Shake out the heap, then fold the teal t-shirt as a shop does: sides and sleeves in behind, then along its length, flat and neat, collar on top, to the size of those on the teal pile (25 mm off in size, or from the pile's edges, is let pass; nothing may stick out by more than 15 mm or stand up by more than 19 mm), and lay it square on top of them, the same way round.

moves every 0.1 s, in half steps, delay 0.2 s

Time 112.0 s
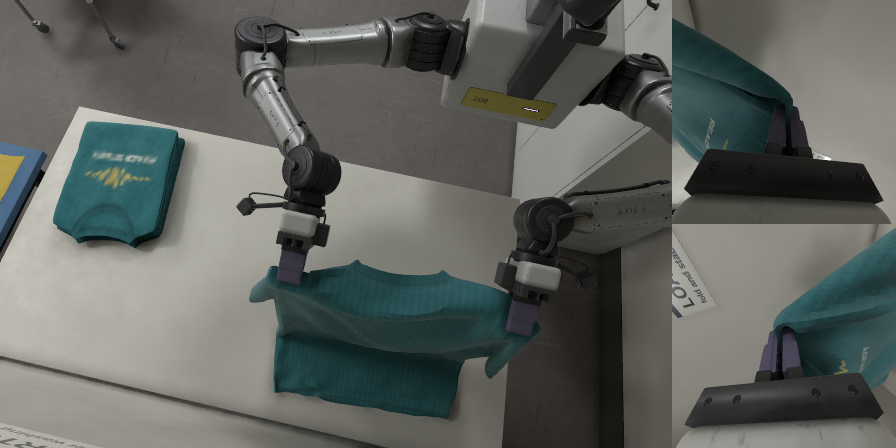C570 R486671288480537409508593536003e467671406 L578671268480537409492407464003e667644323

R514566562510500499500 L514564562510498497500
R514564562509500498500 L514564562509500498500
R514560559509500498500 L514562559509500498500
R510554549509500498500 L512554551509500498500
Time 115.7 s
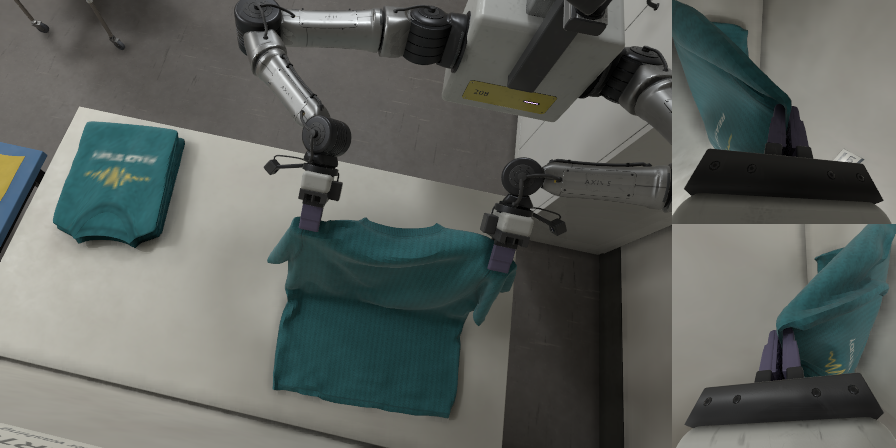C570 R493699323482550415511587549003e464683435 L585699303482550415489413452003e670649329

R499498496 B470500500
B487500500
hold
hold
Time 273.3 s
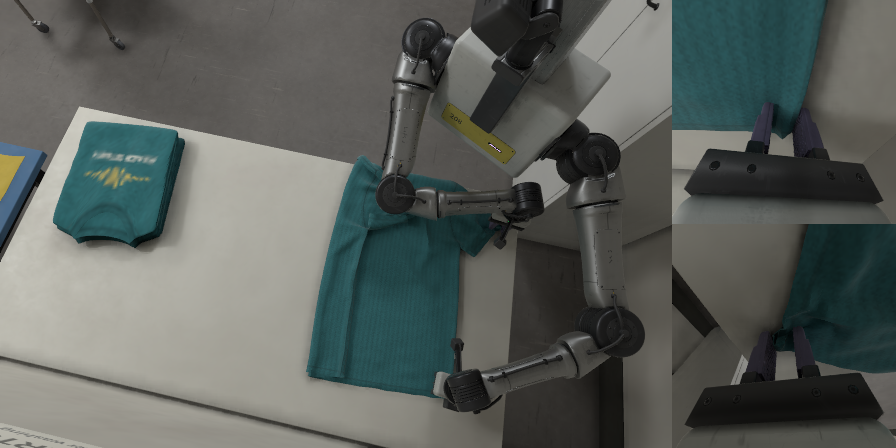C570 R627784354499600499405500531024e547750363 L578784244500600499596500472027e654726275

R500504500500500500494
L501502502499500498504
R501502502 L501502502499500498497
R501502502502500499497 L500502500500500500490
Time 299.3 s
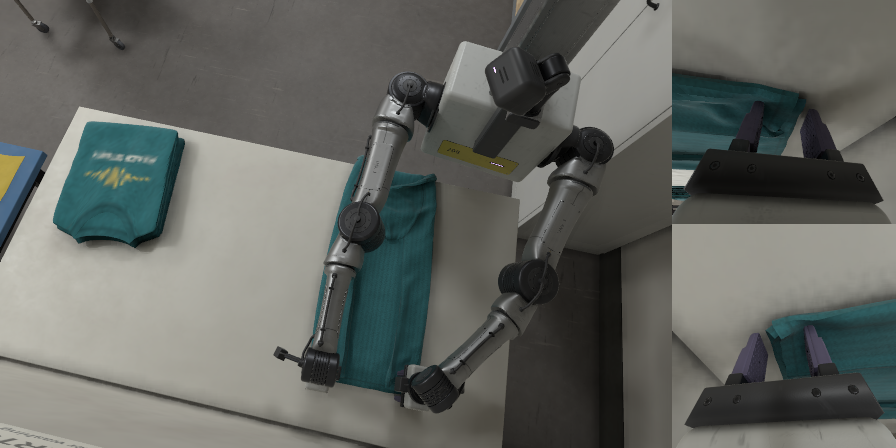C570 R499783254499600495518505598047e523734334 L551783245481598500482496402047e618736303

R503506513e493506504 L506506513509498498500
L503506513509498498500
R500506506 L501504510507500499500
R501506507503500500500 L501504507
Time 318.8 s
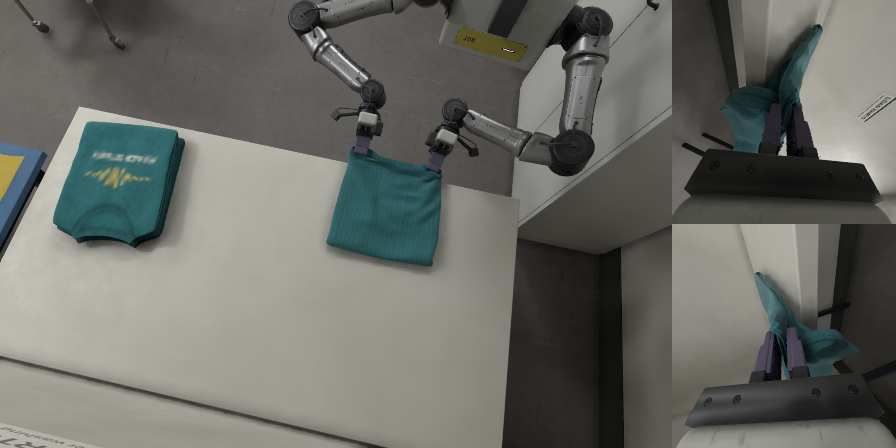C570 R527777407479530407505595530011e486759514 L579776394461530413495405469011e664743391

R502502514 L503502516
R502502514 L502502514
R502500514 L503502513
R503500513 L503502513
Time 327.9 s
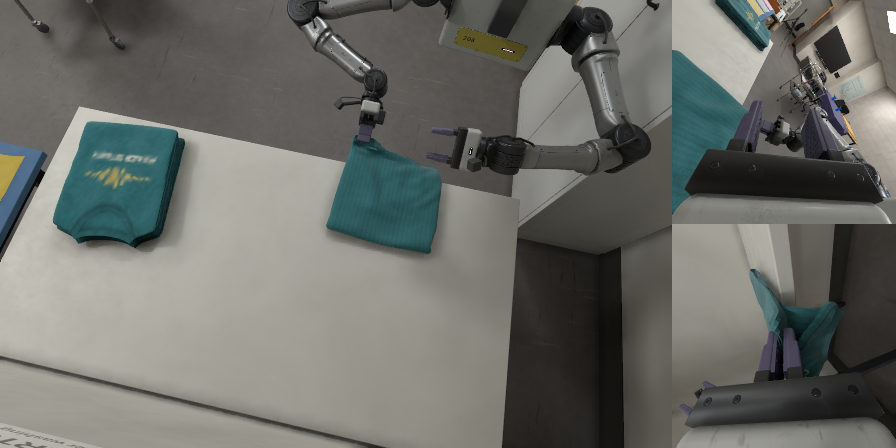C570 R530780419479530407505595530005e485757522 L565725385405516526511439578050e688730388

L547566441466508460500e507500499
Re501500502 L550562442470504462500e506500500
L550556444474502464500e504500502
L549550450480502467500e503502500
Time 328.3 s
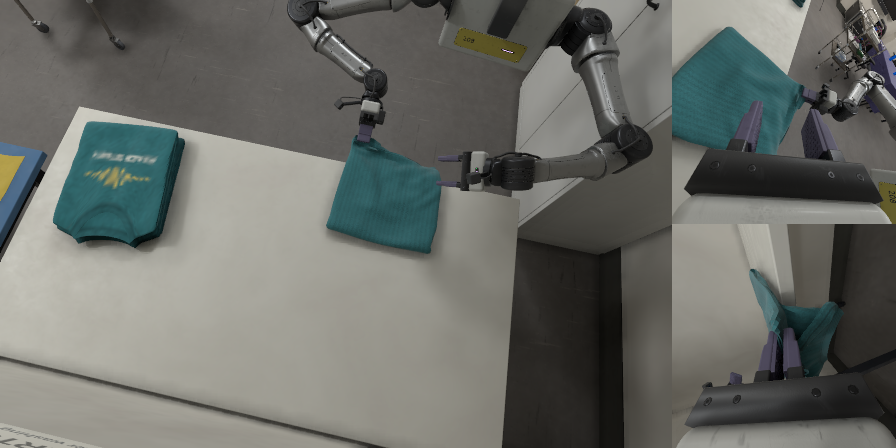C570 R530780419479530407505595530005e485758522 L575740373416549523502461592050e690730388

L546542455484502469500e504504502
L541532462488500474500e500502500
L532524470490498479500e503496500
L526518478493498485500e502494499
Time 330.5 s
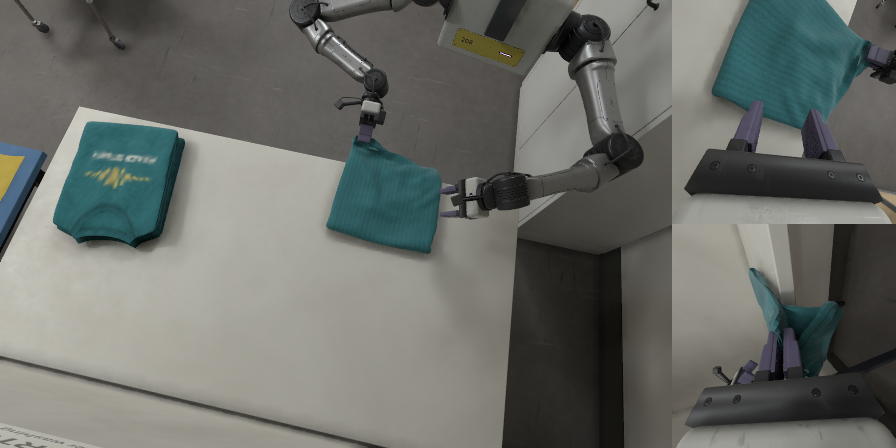C570 R530780418480531407505595530005e487762524 L579753358438577516499479598050e683730381

R530500482498490501500e504506473 B507502477
R531500481500490500500e504504471 B507502476
R531500481500490500500e505510475 B507502476
R533500483500490500500 B508502477
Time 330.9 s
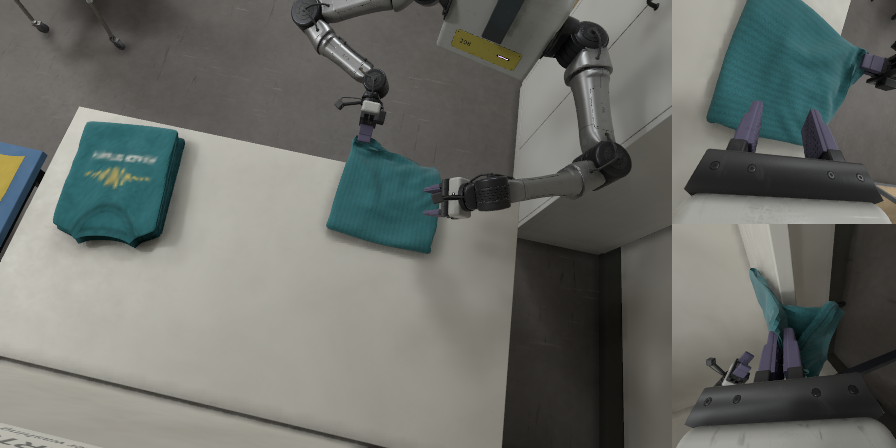C570 R530780419479530407505595530005e488764525 L567753359440577521507479598050e673730375

R531500484500490500500 B508502477
R530500482500490500500 B507502477
R528500484500492500500 B506502478
R527500485500492500500 B506502479
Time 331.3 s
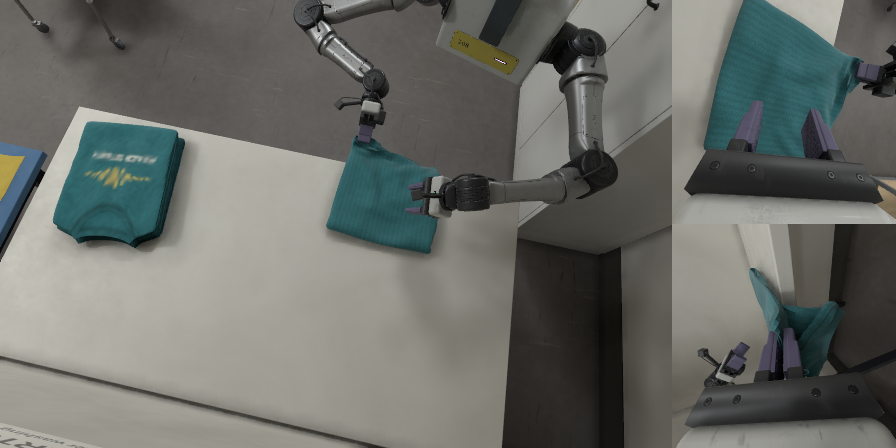C570 R530780418480530407505595530005e490767526 L557753361441577525513479597050e663730369

R525500486500492500500 B506502480
R521500487500492500500 B506502482
R518500487500494500500 B505502484
R517500489500494500500 B504502486
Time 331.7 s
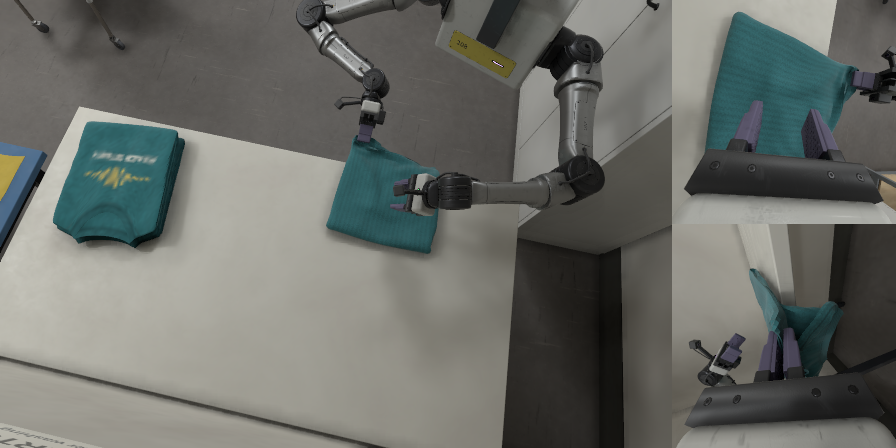C570 R530780419479531407505595530005e492769528 L548753363443577528519479596050e654730365

R516500491 B503502488
R513500494500496500500 B503501491
R509500495 B502501493
R503500497500498500500 B501501495
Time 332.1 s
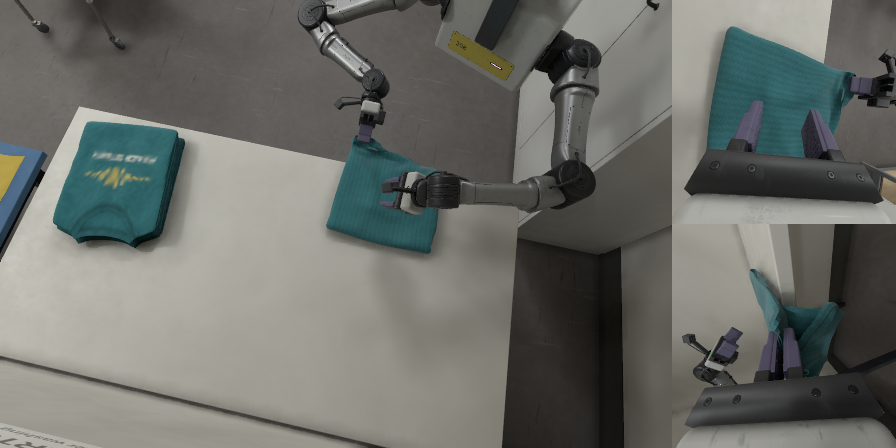C570 R530780418479531407505595530005e493770529 L542753364444577530523479595050e648730362

hold
hold
hold
hold
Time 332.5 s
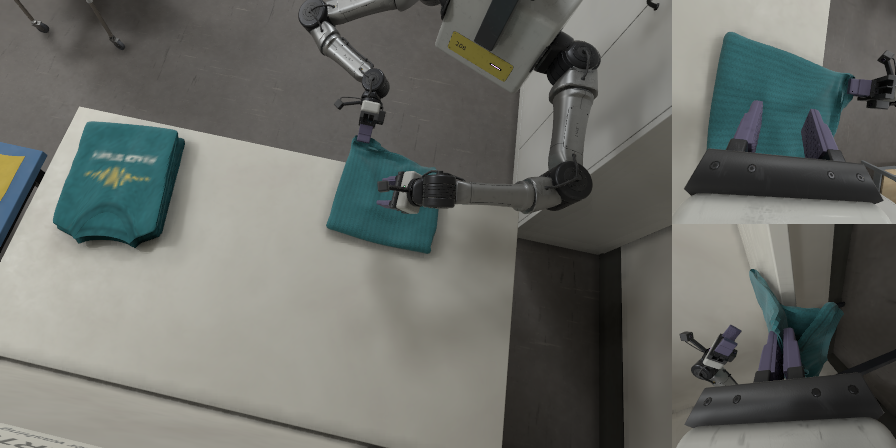C570 R530780419479531407505595530005e494770529 L540753365445577531524479595050e646730361

hold
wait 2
L499502490
L496506477498500501503
L495510460
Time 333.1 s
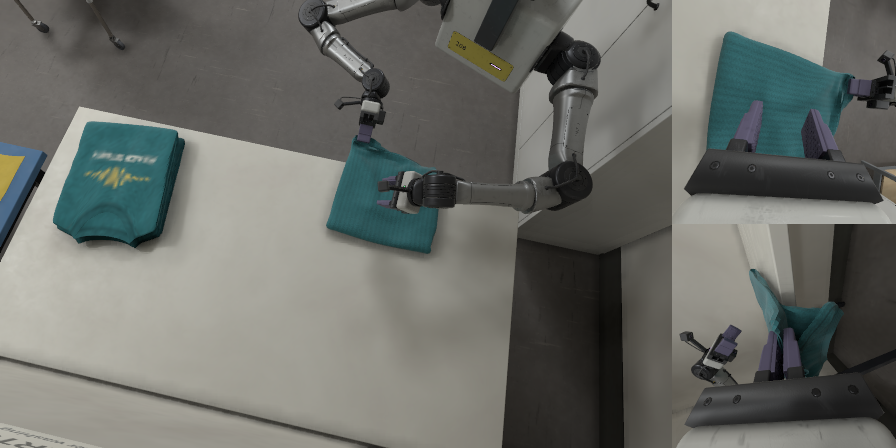C570 R530780419479531407505595530005e494770529 L540753365445577531524479595050e646730361

L493516448497500500500
L493522448496500501500
L493526451496500501494
L494528456496500501500
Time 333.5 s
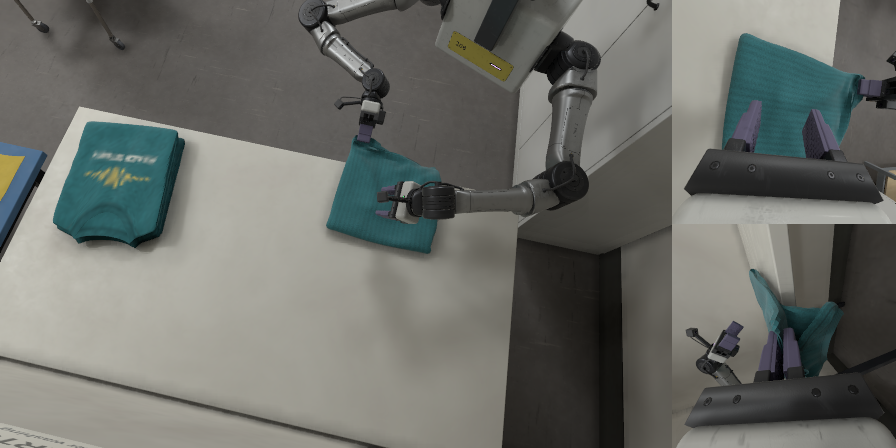C570 R530780419479531407505595530005e494770529 L539755357444577530524480595053e644731361

L495530460496500501493
L496534467496498501500
L495534470496498501500
L496536477496500501500
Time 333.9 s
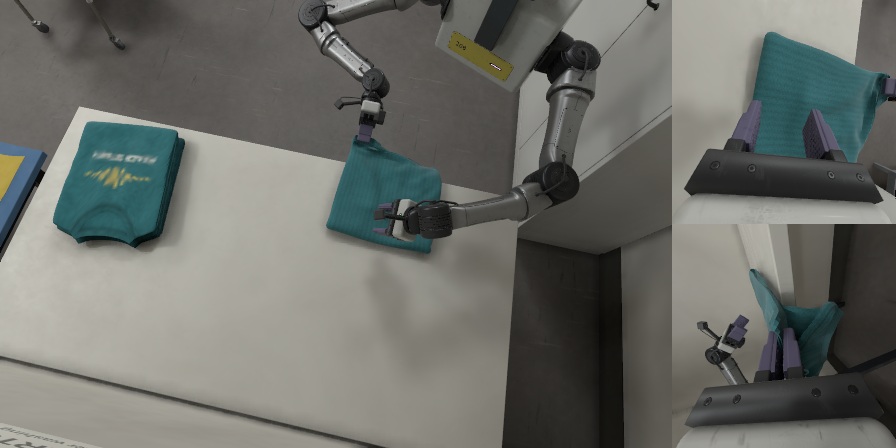C570 R530780419479531407505595530005e494770529 L538761348444578528525483595053e640734363

L496538483
L497540487
L498538491
L500530494
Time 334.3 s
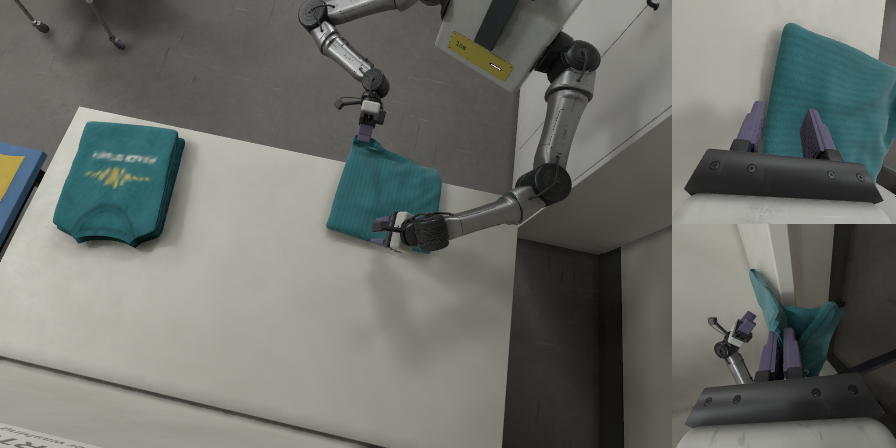C570 R530780419479531407505595530005e494770529 L537769342443578526525486596046e638738364

L500518497
L499508498
L499506498
L500508500
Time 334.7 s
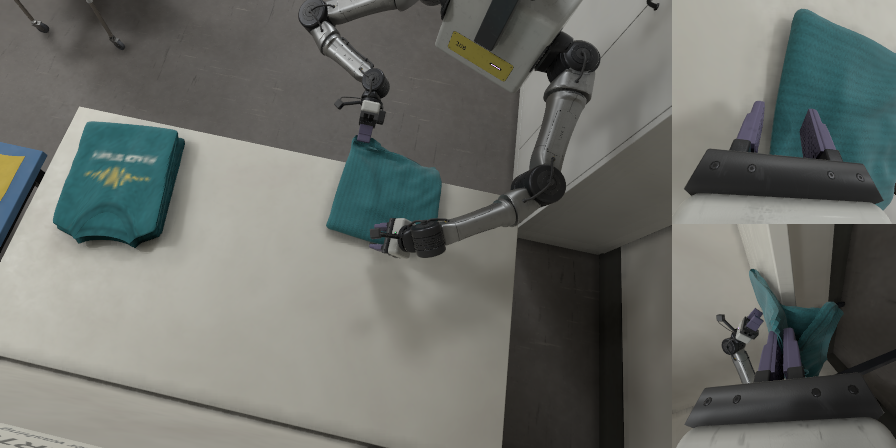C570 R530780419479531407505595530005e494770529 L537775341443578526525486596046e637741365

L500510500
L500512500
L500512500
L500512500
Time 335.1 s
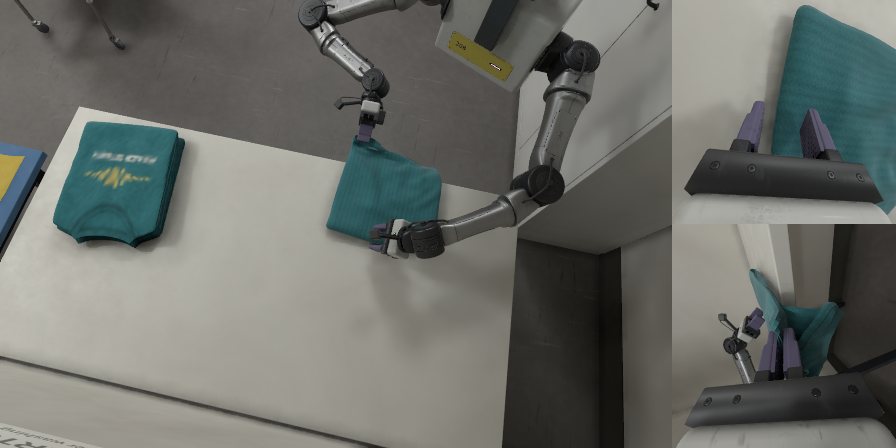C570 R530780419479531407505595530005e494770529 L537777341443578526525486596046e636742365

L500510500
L500510500
L500508500
L500506500
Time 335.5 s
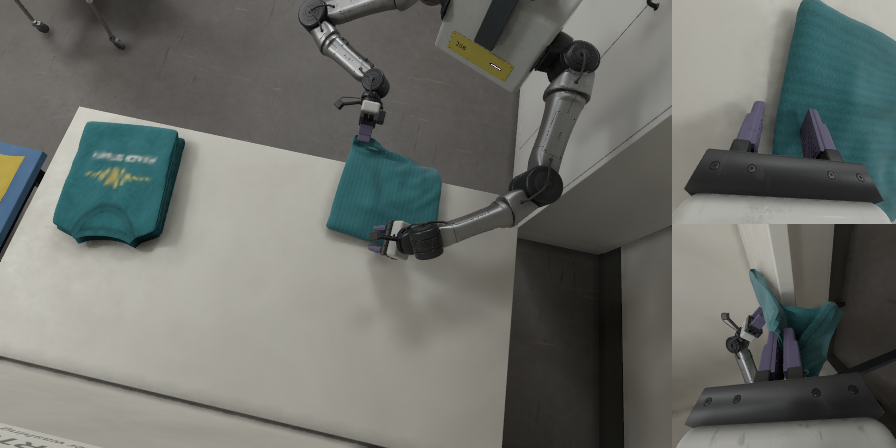C570 R530780419479531407505595530005e494770529 L537779341443578526525486596046e636743365

L500504500
hold
hold
hold
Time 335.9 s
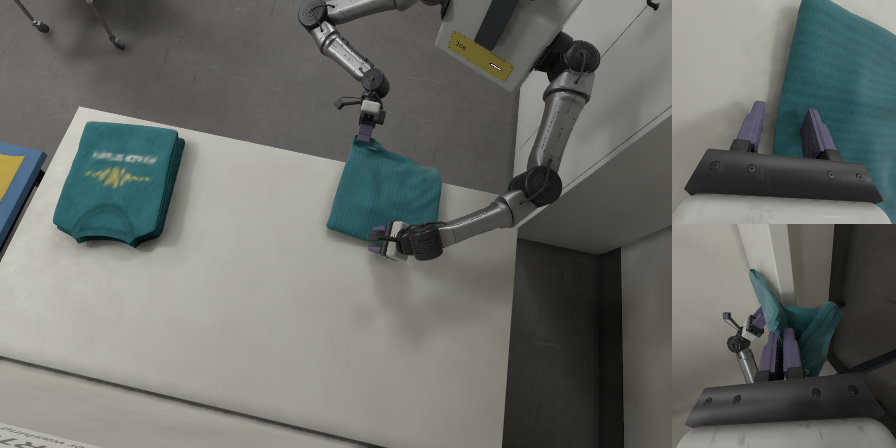C570 R530780419479531407505595530005e494770529 L537781341443578526525486596046e636744365

L500502503500500500496
L501502504502500499492
L501502504
L502502506503500500488
L502502506503500500500
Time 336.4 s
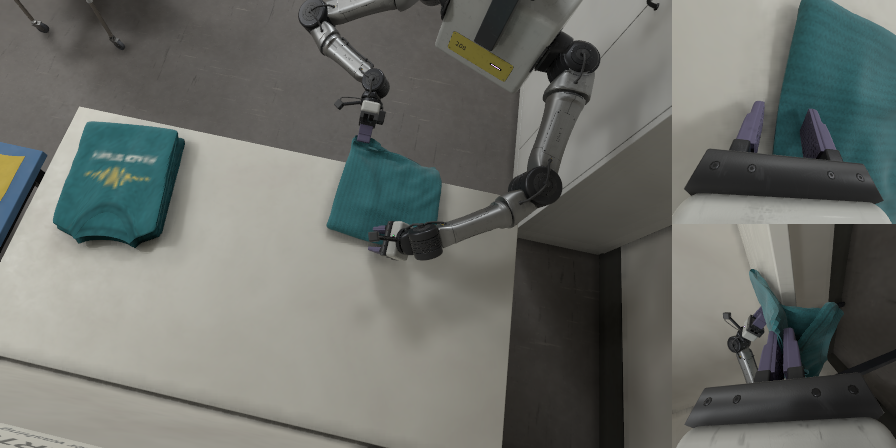C570 R530780419479531407505595530005e494770529 L537781341443578526525485596046e636744365

L501500504502500499496
L501502504503500497500
L501500504504500499496
L501500504
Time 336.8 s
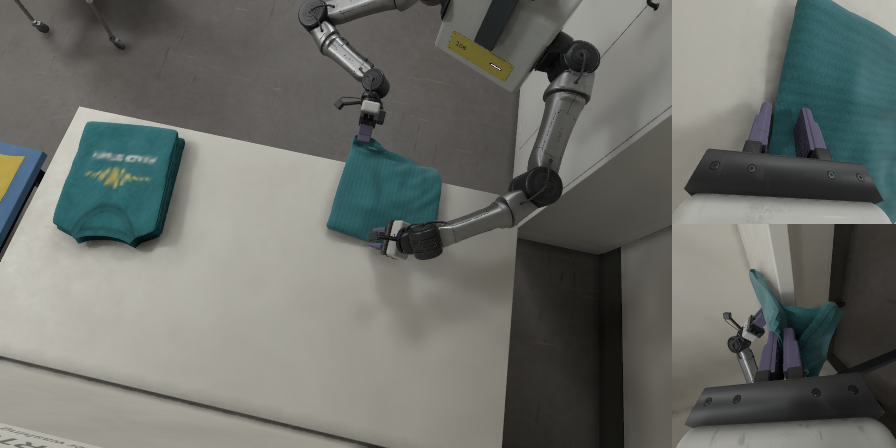C570 R530780419479531407505595530005e494770529 L537781342444578527525484596030e637744365

L501500504503500500497
L503502503504500499500
L501500502504500499496
L500502503504500499500
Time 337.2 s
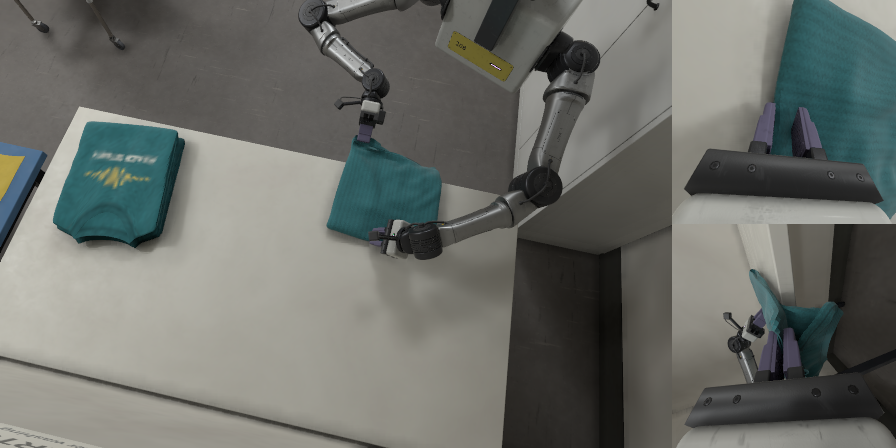C570 R530780419479531407505595530005e494770529 L537781343444577530525481595023e637744365

L501500504504500499496
L502502506
L501500504504500499496
L501502504504500499500
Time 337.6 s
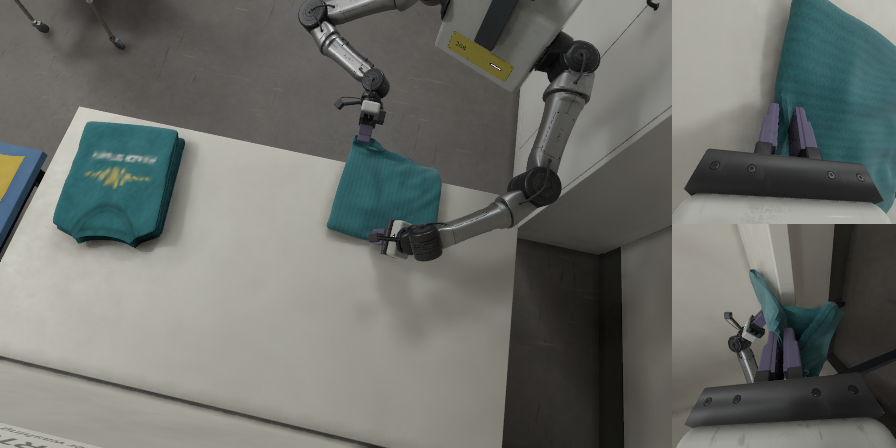C570 R530780419479531407505595530005e494770529 L538781344445577532524478594016e636744365

L501502504504500499496
L501502504506500498500
L501502504506500498497
L500502506506500498500
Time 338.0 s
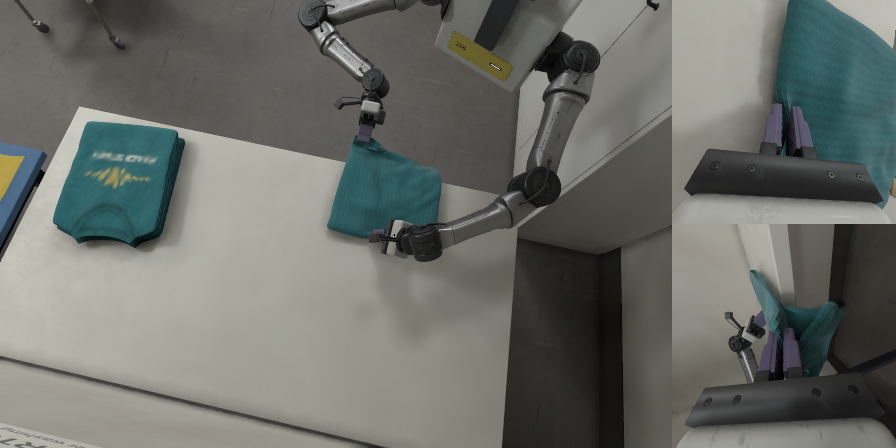C570 R530780419479531407505595530005e494770529 L538781344445576534524475594009e636745365

L501502504504500499500
L500502503503500500500
hold
hold
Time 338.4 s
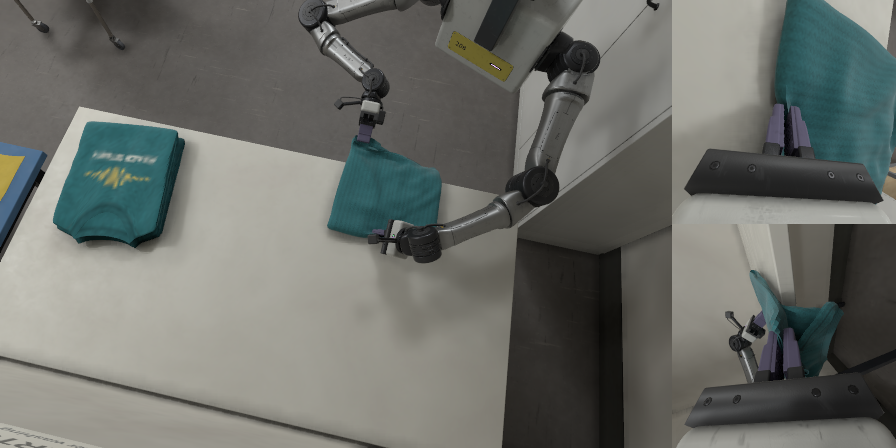C570 R530780419479531407505595530005e494770529 L538781345446576537524471593006e635745366

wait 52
L500498503
L500494503502500499500
L500486503
L500480503503500500500
L501476502504500499500
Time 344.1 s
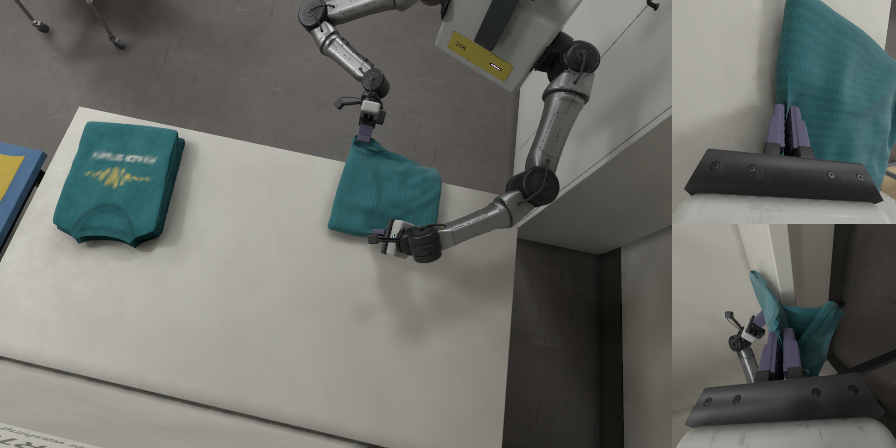C570 R530780419479531407505595530005e494770529 L538781345446575538524470593005e635745366

L501476502504500499500
L500476503504500499500
L500476503
L500476503503500500500
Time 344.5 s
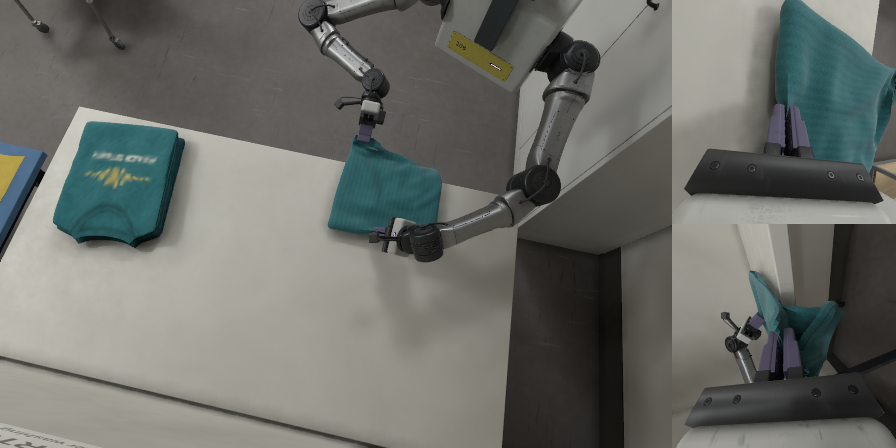C570 R530780419479531407505595530005e494770529 L538777346447575539523468592004e635743366

L501478504504500499500
L501478504504500499500
L501478504504500499500
L501478504
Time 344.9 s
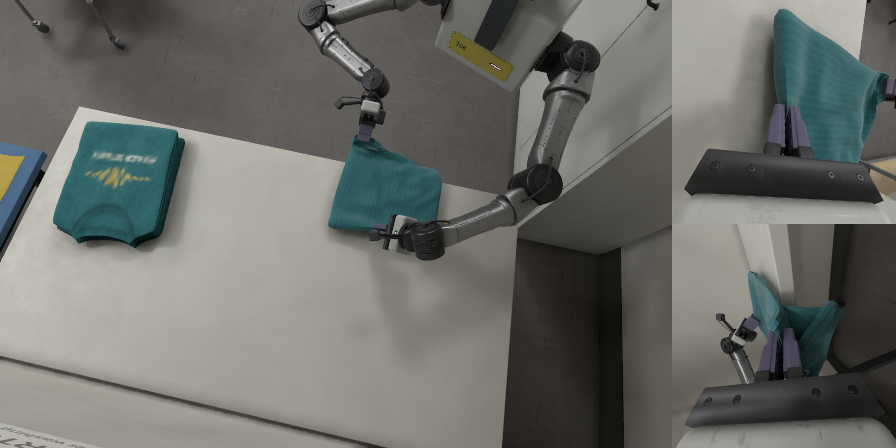C570 R530780419479531407505595530005e494770529 L538771346447574542523465591004e635740365

L500482503503500500500
L500488503
L501494502502500499500
L500496500
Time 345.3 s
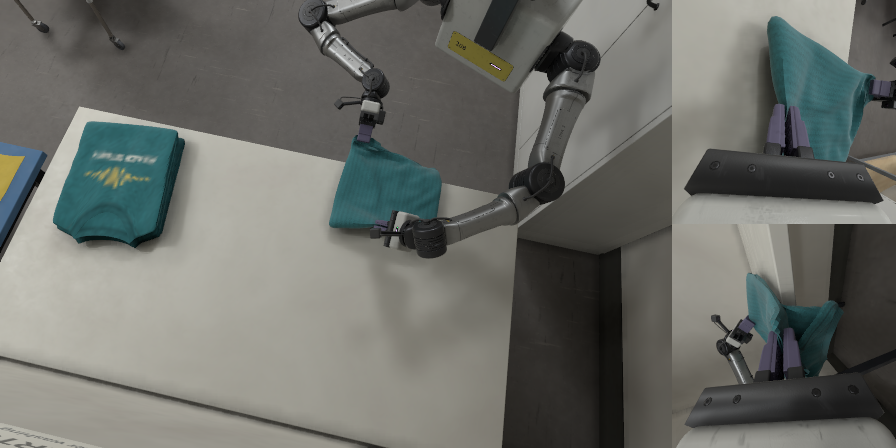C570 R530780419479531407505595530005e494770529 L538767347447573543523463590004e635738365

hold
hold
hold
hold
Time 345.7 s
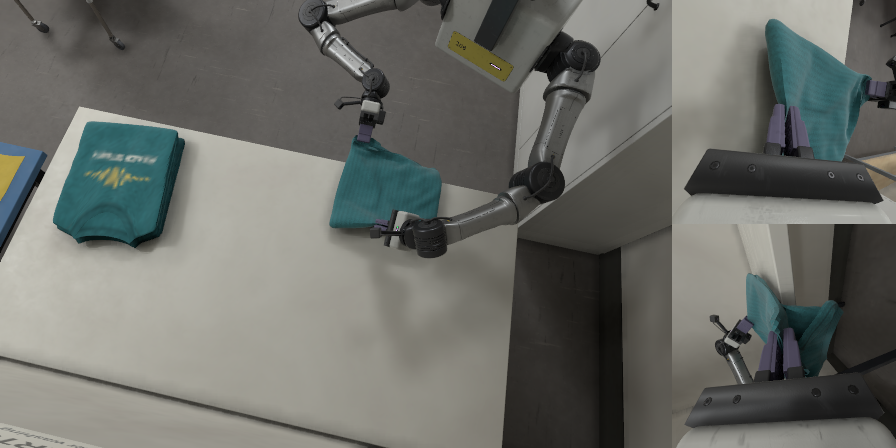C570 R530780419479531407505595530005e494770529 L538766347448573544523462590004e635738365

hold
R500500500500500500537
hold
hold
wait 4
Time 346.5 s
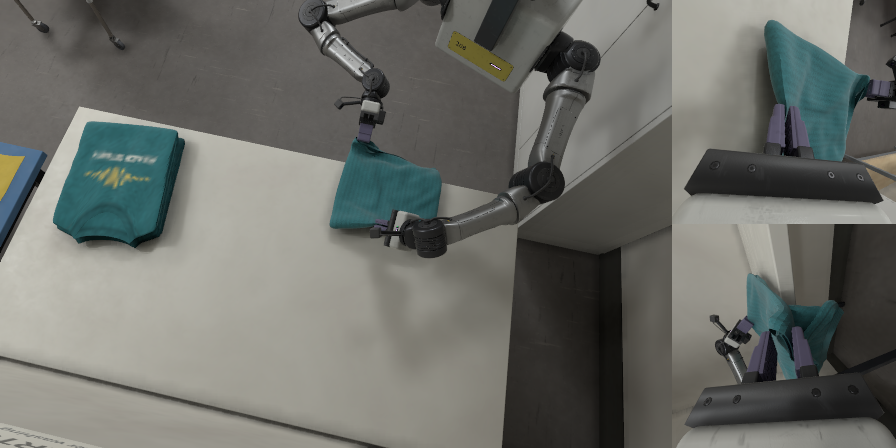C570 R530780419479531407505595530027e494770529 L538766347448573544523462590004e635738365

hold
hold
R501500504502500499500
R501502510504500499500
R500504521507500499505
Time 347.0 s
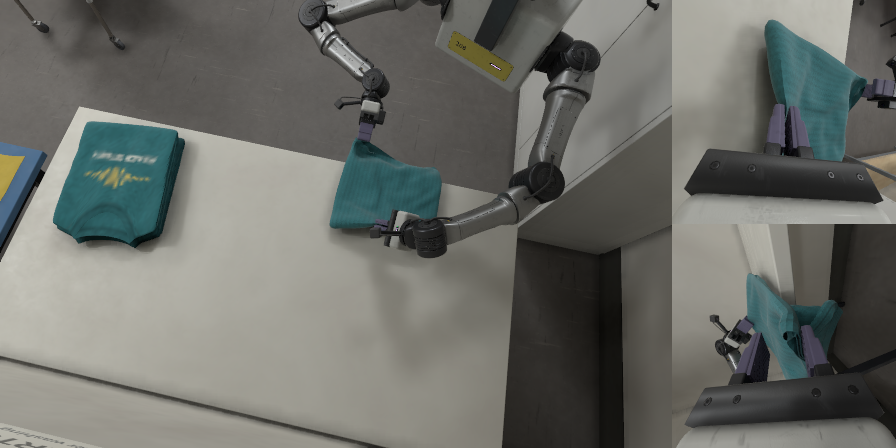C570 R530780419479531407505595530042e494770529 L538766347448573544523462590004e635738365

R499504530510500499503
R498504531512500498500
R494506526513502497500
R491506521510506497500
